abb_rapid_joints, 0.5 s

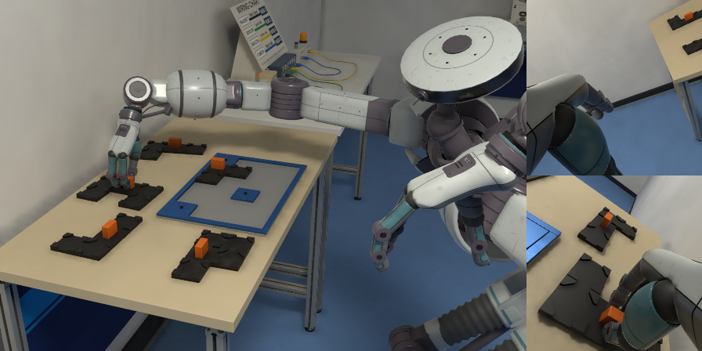R joints 124 38 -82 52 116 -74 -60, 953 -295 30, 1 0 -100, 34 94 0, 13, tips 21 42 153, 29 75 154, 6 75 155. L joints -36 68 129 131 110 -101 24, 329 503 306, 0 0 -100, -100 0 0, 119, tips 21 14 152, 30 -130 154, 6 -130 154. Torso joints 284. Base. Camera 573 1221 761, 0 -91 -42, -100 0 2
T_ROB_R: MoveAbsJ [124.0,38.3,-82.2,52.2,116.1,-73.9,-59.8], vmax, fine, tool0;
T_ROB_R: g_MoveTo 12.7;
T_ROB_R: Set_thumb [21.2,41.9,153.0];
T_ROB_R: Set_index [29.5,74.9,154.4];
T_ROB_R: Set_middle [5.7,75.2,154.8];
T_ROB_L: MoveAbsJ [-36.1,67.9,129.2,131.2,109.7,-101.0,23.5], vmax, fine, tool0;
T_ROB_L: g_MoveTo 119.0;
T_ROB_L: Set_thumb [21.4,13.5,151.9];
T_ROB_L: Set_index [29.9,-129.6,153.6];
T_ROB_L: Set_middle [5.8,-130.1,154.5];
Set_torso [283.9];
Set_base [0.0,0.0,0.0];

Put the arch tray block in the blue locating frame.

T_ROB_R: MoveAbsJ [127.2,40.5,-83.1,56.1,116.8,-75.1,-56.7], vmax, fine, tool0;
T_ROB_R: g_MoveTo 0.0;
T_ROB_R: Set_thumb [23.2,59.5,147.0];
T_ROB_R: Set_index [29.1,64.8,150.5];
T_ROB_R: Set_middle [5.7,68.0,151.7];
T_ROB_L: MoveAbsJ [-36.0,67.9,129.4,131.3,109.9,-101.1,23.5], vmax, fine, tool0;
Set_base [0.1,-0.1,0.0];
